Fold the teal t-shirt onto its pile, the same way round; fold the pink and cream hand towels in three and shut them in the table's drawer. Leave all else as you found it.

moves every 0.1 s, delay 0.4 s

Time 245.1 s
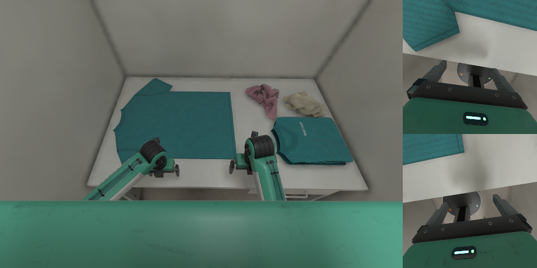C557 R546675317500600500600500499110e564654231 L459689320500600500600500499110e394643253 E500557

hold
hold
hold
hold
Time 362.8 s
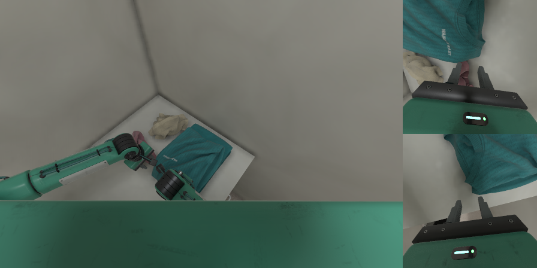C557 R482686299511598514561483577041e547653235 L440686333510599514439517423040e362612270 E500557

hold
hold
hold
hold
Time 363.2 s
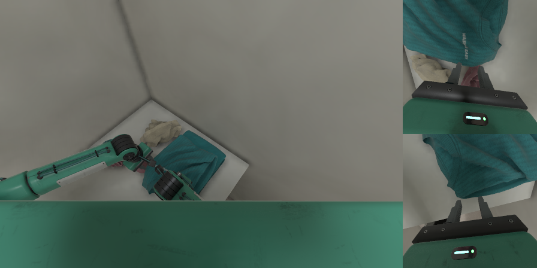C557 R480686298510599514561483577041e545652232 L438686331510599513439517423040e360611267 E500557

hold
hold
hold
hold
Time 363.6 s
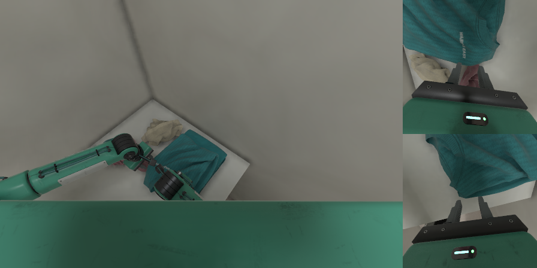C557 R481686299511598514561483577041e547653235 L439686333511598514439517423040e362612270 E500557

R509499512500500501503 L510500511500500501503
R517499524499500501505 L520500522499500501505
R521499528 L524500526
R520499528499500501500 L523499526499500501503
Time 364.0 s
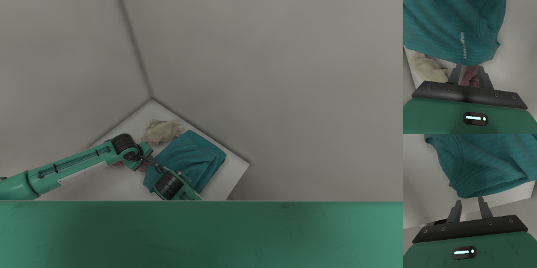C557 R481686299511598514561482577041e547653235 L439686332511598514439517423040e361612270 E500557

R519499526499500501500 L521499524499500501500
R518498525499500501506 L521499523499500501503
R519498526499500501500 L522499524499500501500
R520498527499500501500 L522500524
